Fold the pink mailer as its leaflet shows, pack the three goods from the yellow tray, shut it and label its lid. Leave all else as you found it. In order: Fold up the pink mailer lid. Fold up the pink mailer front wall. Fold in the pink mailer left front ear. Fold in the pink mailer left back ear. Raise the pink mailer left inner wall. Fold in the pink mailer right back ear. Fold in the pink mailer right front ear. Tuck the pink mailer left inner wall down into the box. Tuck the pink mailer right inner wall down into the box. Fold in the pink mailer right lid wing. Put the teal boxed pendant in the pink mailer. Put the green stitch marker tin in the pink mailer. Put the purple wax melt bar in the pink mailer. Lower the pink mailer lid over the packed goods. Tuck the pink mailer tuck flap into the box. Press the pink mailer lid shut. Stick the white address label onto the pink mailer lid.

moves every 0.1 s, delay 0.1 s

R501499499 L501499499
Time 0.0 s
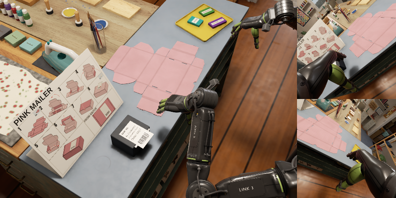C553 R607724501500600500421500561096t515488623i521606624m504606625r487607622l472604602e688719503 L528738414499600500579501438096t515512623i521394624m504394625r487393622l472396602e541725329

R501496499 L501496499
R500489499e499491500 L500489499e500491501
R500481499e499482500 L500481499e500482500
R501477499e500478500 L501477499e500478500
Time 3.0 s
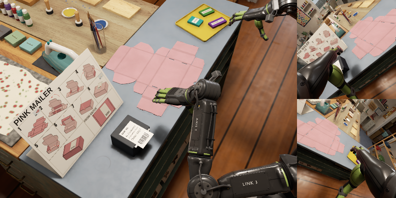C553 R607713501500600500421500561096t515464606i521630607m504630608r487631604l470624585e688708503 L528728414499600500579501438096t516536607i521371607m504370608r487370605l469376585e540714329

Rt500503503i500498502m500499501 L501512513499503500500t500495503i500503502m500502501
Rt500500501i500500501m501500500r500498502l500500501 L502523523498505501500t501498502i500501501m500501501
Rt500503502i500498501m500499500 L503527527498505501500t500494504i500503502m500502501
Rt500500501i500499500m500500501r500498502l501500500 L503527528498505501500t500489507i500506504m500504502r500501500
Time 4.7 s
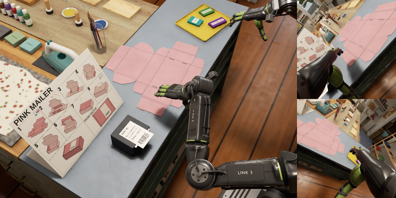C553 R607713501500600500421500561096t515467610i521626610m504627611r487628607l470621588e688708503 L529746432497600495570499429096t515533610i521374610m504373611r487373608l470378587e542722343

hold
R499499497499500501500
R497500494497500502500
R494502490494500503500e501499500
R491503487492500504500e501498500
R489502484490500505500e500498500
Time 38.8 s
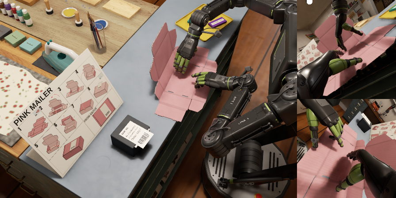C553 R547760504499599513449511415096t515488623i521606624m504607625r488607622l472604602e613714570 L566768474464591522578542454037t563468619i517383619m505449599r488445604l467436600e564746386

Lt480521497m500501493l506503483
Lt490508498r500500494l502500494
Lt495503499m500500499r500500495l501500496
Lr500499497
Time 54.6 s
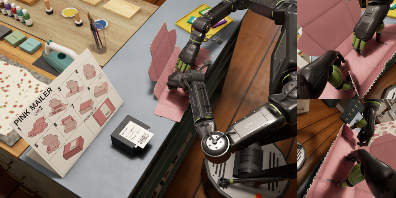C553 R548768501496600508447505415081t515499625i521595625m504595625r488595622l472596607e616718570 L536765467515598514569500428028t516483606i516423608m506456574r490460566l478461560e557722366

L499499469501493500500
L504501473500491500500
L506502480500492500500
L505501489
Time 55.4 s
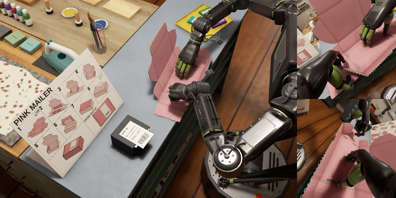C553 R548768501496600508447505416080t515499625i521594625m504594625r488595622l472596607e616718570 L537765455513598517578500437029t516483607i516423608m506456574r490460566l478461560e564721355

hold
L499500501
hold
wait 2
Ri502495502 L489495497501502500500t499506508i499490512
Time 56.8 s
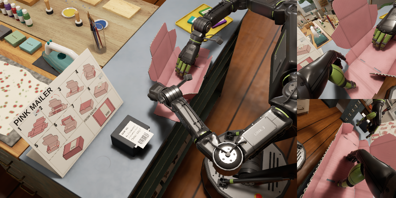C553 R548768501496600508447505416080t515499625i521594625m504594625r488595622l472596607e616718570 L514757450522595523564504423057t515502625i515404625m506456574r490460566l478461560e561717357

L474509507499509497500
L478514510499508498500e485504529
L484517511500506499500
L503512504500500499500
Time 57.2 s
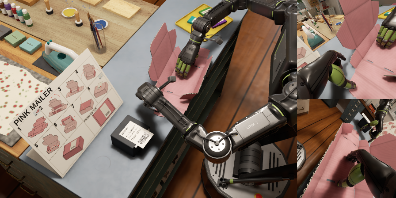C553 R548768501496600508447505415080t515499625i521594625m504594625r488595622l472596607e616718570 L505763454528594519554500416057t515502625i515404625m506456574r490460566l478461560e555719369

L521505495500495500500
L530501490500492501500
L530500491500491500500
L526501497499490500500
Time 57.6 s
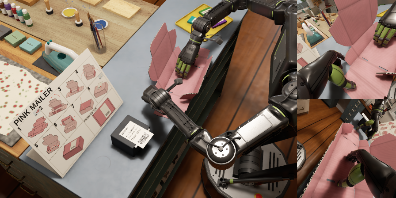C553 R548768501496600508447505416080t515499625i521594625m504594625r488595622l472596607e616718570 L514764451526594521561501421058t515502625i515404625m506456574r490460566l478461560e559720361

L522501502498490501500
L520501505498490501500i501501501
L519501506498489501500i501502501
L518501510498489501500
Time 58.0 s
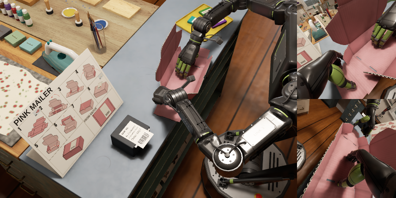C553 R548768501496600508447505416080t515499625i521594625m504594625r488595622l472596607e616718570 L523765452521595523573500432058t515503625i515403625m506456574r490460566l478461560e563719355

L515501514497489501500
L513501517497489502500
Ri501497501 L512501518497489502500e491505516
L511501519496490502500
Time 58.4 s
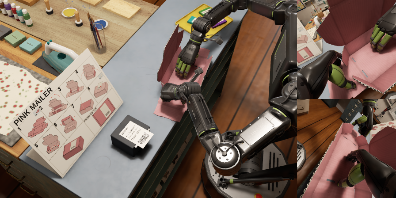C553 R548768501496600508447505416080t515499625i521594625m504594625r488595622l472596607e616718570 L529766459514596523585500447057t515503625i515405626m506456574r490460566l478461560e561721359

L510502522496491501500
L510502524497491501500t500497500i500502500
L510503524497492501500t501492501i501507501m500500497r500500497l501500498
L510504525498495501500t501492501
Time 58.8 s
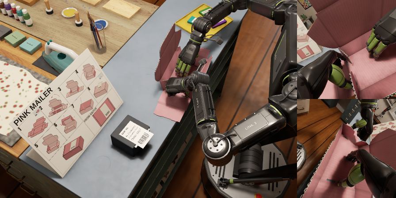C553 R548768501496600508447505415080t515499625i521594625m504594625r488595622l472596607e616718570 L533766466509597520591500459056t513502624i514406626m506456574r490460566l478461559e558724367

Ri502497501 L510504525i501504501m500500497r500500497l501500497
L507503518t502501500i500498500m500500497r500500497l500500497
L503502509t501504499i500496499m500500497
Ri502496501 L501501503t501505499i500495499m500500498r500499498l500499499
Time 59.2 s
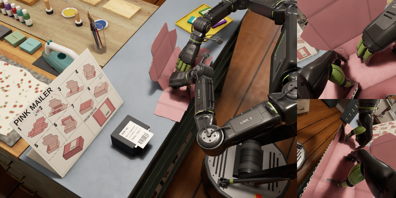C553 R549768502496600508447505415080t515499625i521595625m504594625r488595622l472596607e616718570 L536767475508598520592501461046t514495625i515411627m506456570r490460562l479461556e555728378

L500500499m500500501r500499500
L495497487t501504500i500497500r500499501l500500501
L490495475i500497500m500500502r500500502l500500502e504489477
Ri502495501 L489496473501504499500m500500502r500500502
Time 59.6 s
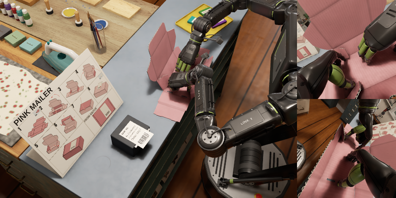C553 R549768502496600508447505415080t515499625i521595625m504594625r488595622l472596607e616718570 L535767472508598520592500461052t515499625i515408626m506456570r490459562l479460556e555728376

L490497475503508498500
L490497477503509498500m500500502r500500501l500500501
L490497478503508499500t500502499i500498499m500500503r500500502l500500502
L491495478502505499500
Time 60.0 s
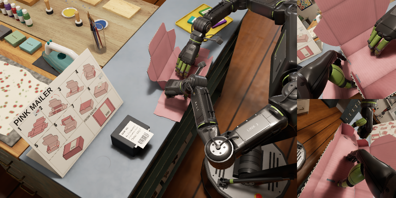C553 R548768501496600508447505416080t515499625i521594625m504594625r488595622l472596607e616718570 L531766461512597521587500451054t515501625i515406626m506456572r490459564l478460557e559723364

L492494479501503500500t500496500i500503500r500501502l501501502
L492495484500508502500t500491496i500511490
L494499488500514504500t500487489i500512489
L495500490500516505500t501487483i501512483
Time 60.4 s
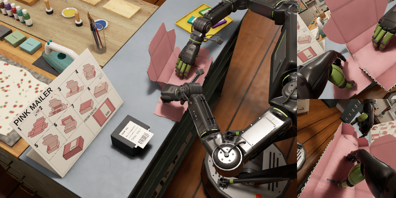C553 R548768501496600508447505416080t515499625i521594625m504594625r488595622l472596607e616718570 L527764453513597521581502442045t515495623i515414621m506456574r491460566l479461560e563719355

L494500490500517505500t500494489i500503493
L494500491500518505500t500495492i501503494
L494500490500517505500t499498499i500501500
L495500490500517505500t500494499i501507499m500500498r500499498l500499498
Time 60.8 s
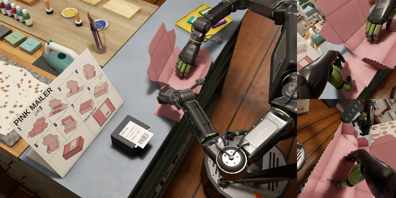C553 R548768501496600508447505416080t515499625i521594625m504594625r488595622l472596607e616718570 L525764448510598517561508421030t516484608i516422609m506456574r491460566l479461560e565716351

L495500490500517505500t500499500i500502500m500501500r499500500l500500499
L494500490500517505500t501495499i501505498m500500498r500500498l500500498e500495498
L494500490499518505500t501502499i500498499m500500501r500500501l500500501
Ri501495500 L495500490499518505500i500498499l500500501
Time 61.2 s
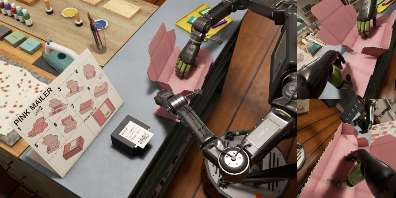C553 R548768501496600508447505416080t515499625i521594625m504594625r488595622l472596607e616718570 L522765444507599514538511408024t516480607i516426608m506456573r490460565l479461558e566715350

L495500491500517505500t500503499
L495501491500517505500
Rm500501500 L495500491500518505500
L496500491500516505500
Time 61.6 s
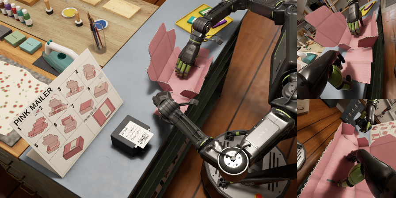C553 R548768501496600508447505416080t515499625i521594625m504593625r488595622l472596607e616718570 L520765440504599513515512402028t516483607i516423608m506456574r490460566l479461559e566716350

Ri502496502 L497500492500514504500
Rm500501501 L498500495499510503500
L498500498499505502500
hold
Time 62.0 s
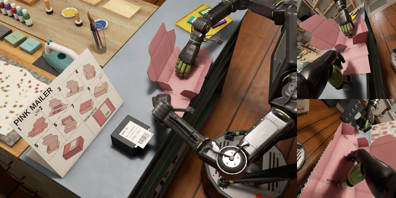C553 R548768501496600508447505416080t515499625i521594625m504595625r488595622l472596607e616718570 L518765437500599512496512401028t516483607i516423608m506456574r490460566l479461559e565717352

hold
hold
L501511499500501500500
L502521499
L502520500
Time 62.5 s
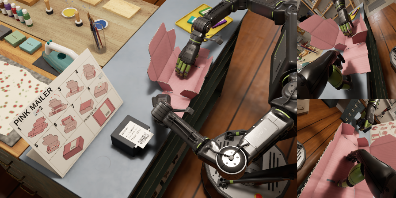C553 R548768501496600508447505416080t515499625i521594626m504595626r488595622l472596607e616718570 L518769436501599512495512401028t516483607i516423608m506456574r490460566l479461559e565719352

L501513501
L501510502
Ri502497501m500500499 L500508502
L500506501
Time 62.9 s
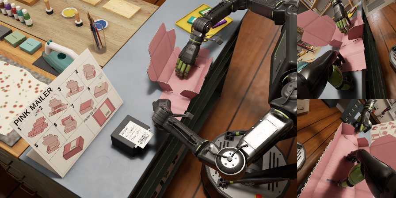C553 R548768501496600508447505416080t515499625i521594626m504595626r488595622l472596607e616718570 L519774437501599512495513401028t516483606i516423608m506456574r490460566l479461559e565721353

hold
hold
Rm500500501 L502505505
L504504508e497498503
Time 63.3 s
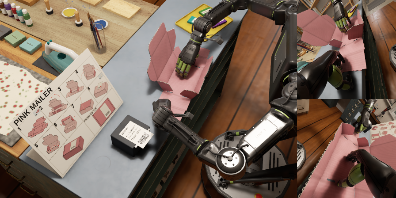C553 R549768501496600509447505416080t515499625i521595626m504594625r488595622l472596607e616718570 L519774437500599512495512401028t516483606i516423608m506456574r490460566l479461559e565721353

L505503510e497498503
Ri502496500 L504503510e499503503
L503503507e500504502
hold
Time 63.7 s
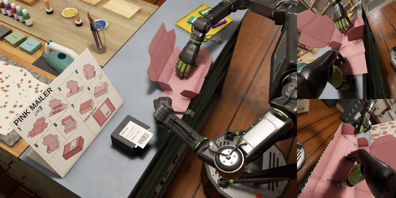C553 R548768501496600508447505416080t515499625i521594625m504594625r488595622l472596607e616718570 L520774440500599512495512401029t515484607i516423608m506456574r490460566l479461559e564720354

L502503503t501500500
hold
Ri502497501m500501500 L502502503
L502500503
L502497503
L502492504t502498500
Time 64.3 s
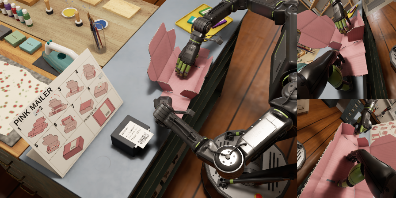C553 R548768501496600509447505416080t515499625i521594625m504594625r488595622l472596607e616718570 L520774440500599512495512401030t515484607i516423608m506456574r490460566l479461559e564720354

L503488504
Ri502497502 L504485507
L504483509t503497499
L506482513t503496498
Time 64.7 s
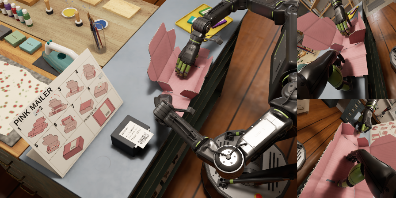C553 R548768501496600509447505416080t515499625i521593625m504594625r488595622l472596607e616718570 L520770441500599512495512401030t515485608i516423608m506456574r490460566l479461559e564719354

Ri502499501 L507483516
L508485519t503495497
Ri502500500 L510489520
L510494520
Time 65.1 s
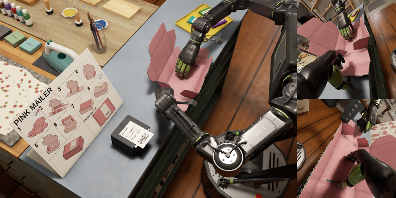C553 R548768501496600509447505416080t515499625i521593626m504595625r488595622l472596607e616718570 L522762444500599512495512401029t516484607i516423608m506456574r490460566l479461559e562716355

L508498516t502498499
Ri503499500 L505496511t502500500
L501493503t502502500
L494496487t501502501e504495492
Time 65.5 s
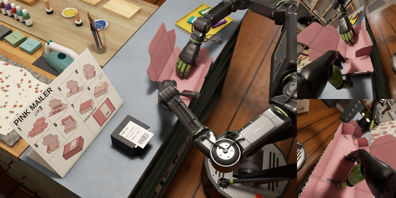C553 R549768502496600508447505416081t515499625i521595625m504595625r488595622l472596607e616718570 L525758451500599512495512401025t517480605i516423608m506456574r490460566l479461559e560716357

Ri502497500 L488504471t499503501e509497486
L488517468t498502501e510502487
Ri502496501 L490526474
L493529483
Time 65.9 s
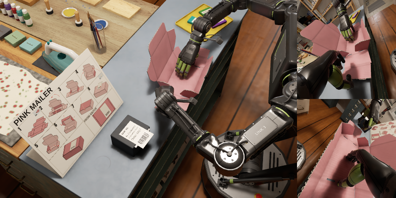C553 R548768502496600508447505416081t515499625i521595625m504594625r488595622l472596607e616718570 L521761442500599512495512401028t517482606i516423608m506456574r490460566l479461559e563715353

L496528490
L498520496
L499510498
L499504499
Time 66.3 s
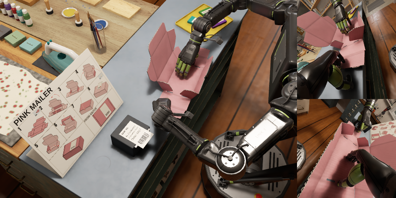C553 R548768501496600508447505416080t515499625i521595625m504594625r488595622l472596607e616718570 L519772436501599513495513401028t517483607i516423607m506456574r490460566l479461559e565719352

Ri501496502
L500501500
Ri501496501
hold
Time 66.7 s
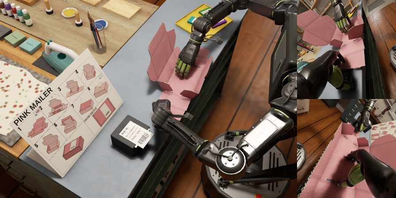C553 R548768501496600508447505416080t515499625i521594626m504595625r488595622l472596607e616718570 L518774436500599512495512401028t517483607i516423607m506456574r490460566l479461559e565720352

hold
L505500511
L510500521
L509498520
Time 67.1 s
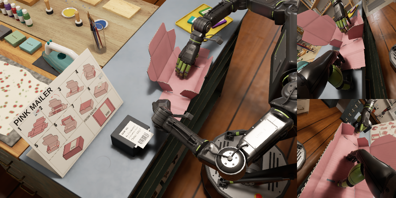C553 R548768501496600508447505416080t515499625i521594625m504595625r488595622l472596607e616718570 L520774439501599512495512401028t517483607i516423607m506456574r490460566l479461559e564720354

L506494514
Ri502497501 L505487513
L506479515
L508473520
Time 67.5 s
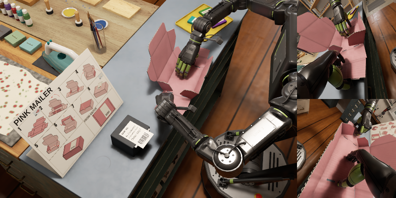C553 R548768501496600508447505415080t515499625i521594625m504595625r488595622l472596607e616718570 L522771445500599512495512401028t517483607i516423608m506456574r490460566l479461559e563720355

L510470524e490488509
L511471527t499500500e489487511
L511474528
L512481529
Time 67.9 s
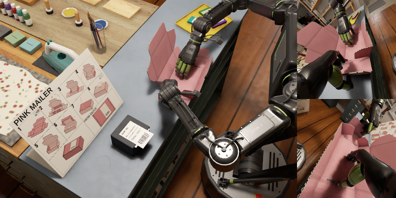C553 R548768501496600508447505416080t515499625i521594626m504595625r488595622l472596607e616718570 L527758456500599512495512401030t516484607i516423608m506456574r490459566l479461560e558714360

L513487531
L513495533501500499500t502495498
L512502531t502495497
Ri502498500 L508503520t502497498
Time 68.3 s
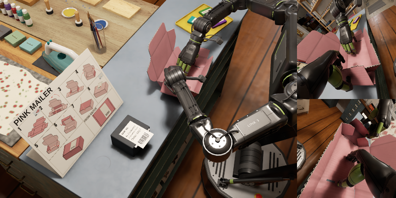C553 R548768501496600509447505416080t515499625i521594626m504595625r488595622l472596607e616718570 L532753466500599512494512401030t515484607i516423608m506456574r490459566l479461560e555714367

hold
L494499486
L487497469
L485500464t500501500e511496476
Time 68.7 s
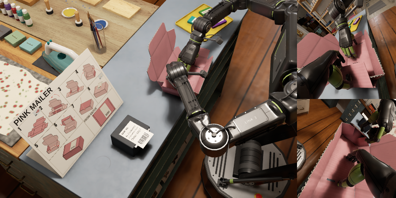C553 R548768502496600508447505415081t515499625i521595625m504595625r488595622l472596607e616718570 L532753468500599512495512401026t517481606i516423608m506456574r490460566l479461560e555714366

L486506466t499502501
L487509468m500500501
Ri502496502 L488508470
L490500477t500501500
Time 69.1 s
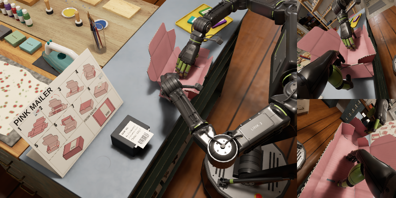C553 R548768501496600508447505416080t515499625i521595625m504594625r488595622l472596607e616718570 L527755455500599513494513401027t516482606i516423608m506457574r490460566l479461560e559714359

L493492485
L497492493
L499496498
hold
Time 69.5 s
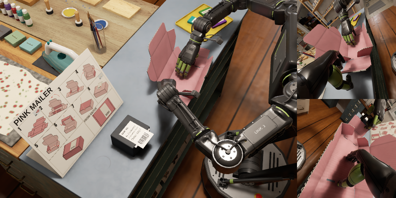C553 R548768501496600508447505416080t515499625i521594626m504595625r488595622l472596607e616718570 L524754447501599513494513401028t516483607i516423608m506457575r490460566l479461560e561713355

L499499500
hold
Ri502497500
L500497500
R505510503 L500487500
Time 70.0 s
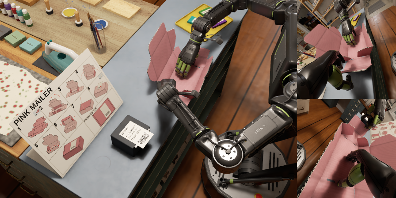C553 R548768501496600508447505416080t515499625i521594625m504595625r488595622l472596607e616718570 L523753447501599512494512401028t516483607i516423608m506457575r490460566l479461560e561713355

R505504504i501496501 L502478502t499504504i499495506
R504499504m500499500 L509478512498501500500t500508512i499487517
R504494504503501497500 L517483523496503500500t499513516i499486516e488489515
R507491507500507498500 L521489529495503501500t499510513
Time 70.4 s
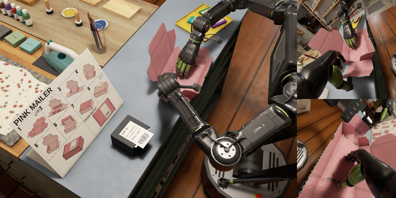C553 R549767502499599511447509416080t515499625i522594626m504595625r488595622l472596607e616717570 L525746450501599511494511401039t516489615i515413621m506457575r490460566l479461560e560710356

R509489510498514500500i499500500 L522493530494503501500t501506506
R510490510497518500500i499503499 L523499529493504500500t502502502
R510491510496518500500 L522504529493505500500
R509491510496518500500 L521508528493505501500t500502500
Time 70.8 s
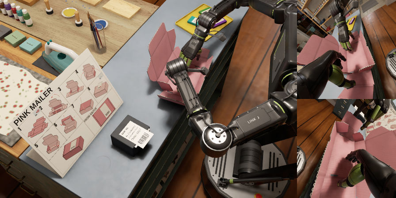C553 R553763506502600507430506429079t515499625i521593626m504595625r488595622l472596607e621716574 L535744463500600501488501401050t517497624i515408625m506457575r490460566l479461560e554707366

R509491510496518500500 L520509527494506501500t498501500
R510491510495518500500 L519509525495506501500e491498527
R511491510495518500500 L517506522496505501500
R510491509496519499500 L512503515497504501500
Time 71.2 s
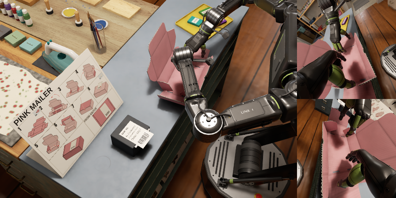C553 R557760511502600499413501450080t515499625i521594625m504595625r488595622l472596607e629715577 L543748474498600492480492402051t515498624i515408625m506457575r490460566l479461560e549707379

R510491509496519499500 L507502507
R510491509496518500500 L503500502
R510491509496518500500
R509490509495518500500
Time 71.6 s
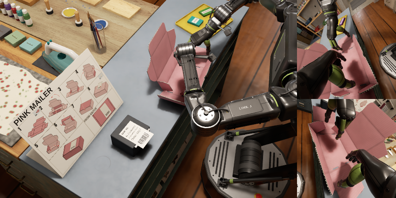C553 R561756515501600490402499480080t515499625i521594625m504595625r488595622l472596607e638713581 L545749477498599490477490403051t515498624i515408625m506457575r490460566l479461560e548706384

R510491509495518500500
R510491509496518500500
R510491509496518499500
R509491508496516499500
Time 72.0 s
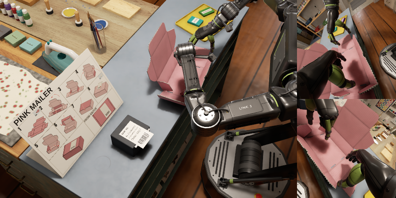C553 R565752520498599483400499507080t515499625i521594625m504595625r488595622l472596607e644711582 L545749477498599490477490403051t515498624i515408625m506457575r490460566l479461560e548706384

R508493507497514500500e507493502
R505495504498510500500
R503497501499505500500
R502498500
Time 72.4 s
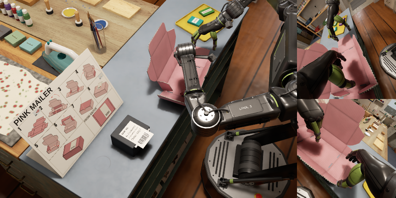C553 R568750522495598480403500523080t515499625i521594625m504595625r488595622l472596607e646709583 L545749477498599490477490403051t515498624i515408625m506457575r490460566l479461560e548706384

R501499499500501500500
R501499499
hold
hold
hold
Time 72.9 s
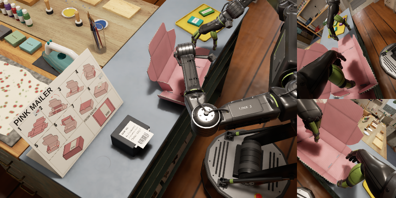C553 R568750522495598480403500523080t515499625i521594625m504595625r488595622l472596607e647709583 L545749477498599490477490403051t515498624i515408625m506457575r490460566l479461560e548706384

hold
hold
L502499498
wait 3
Li500499500
Lt500504500i502496501m500499511r499500503l500500501
Lt500508500i504491500m498488532r499499525l501502514
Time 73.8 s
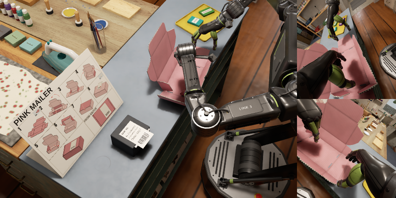C553 R568750522495598480403500523080t515499625i521594625m504595625r488595622l472596607e647709583 L546749477498599490477490403051t515498624i515407625m506457575r490460566l479461560e548706384

Lt500512499i505490500m498461547r497474551l499490538
Lt500510499i504493499m498441538r497441550l494460547
Li503495499m500449518r498441530l492438529
Lm500476502r500458506l494449507
